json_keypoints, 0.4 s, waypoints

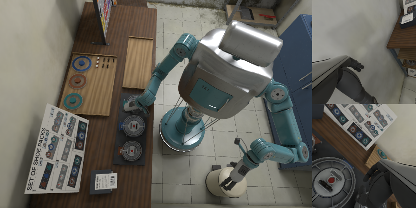R 374 -355 75, -3 6 -100, 49 -87 -6, 5, tips 17 32 106, 18 62 108, 6 44 71. L 445 251 270, 0 0 -100, -100 0 0, 96, tips 15 12 123, 21 -106 124, 4 -106 125. Base. Camera 724 -82 1176, -40 -14 -90, -52 85 9
{"right": {"points": [377.4, -362.1, 194.7, 368.0, -344.4, 75.7, 380.4, -366.5, 74.2], "thumb": [17.2, 32.4, 106.1], "index": [18.0, 61.9, 107.6], "middle": [6.4, 43.8, 71.0]}, "left": {"points": [445.4, 251.4, 389.8, 387.3, 251.2, 269.8, 503.3, 251.2, 269.8], "thumb": [15.2, 12.0, 123.1], "index": [21.2, -105.7, 124.2], "middle": [4.1, -106.2, 125.3]}, "base": [0.0, 0.0, 0.000]}

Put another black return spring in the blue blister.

{"right": {"points": [286.0, -496.5, 204.1, 280.2, -485.9, 84.0, 292.1, -508.4, 84.1], "thumb": [17.2, 32.0, 106.7], "index": [18.8, 61.1, 107.7], "middle": [6.5, 43.7, 73.8]}, "left": {"points": [445.3, 251.2, 389.9, 387.3, 251.2, 269.9, 503.3, 251.2, 269.9]}, "base": [0.0, -0.1, 0.000]}
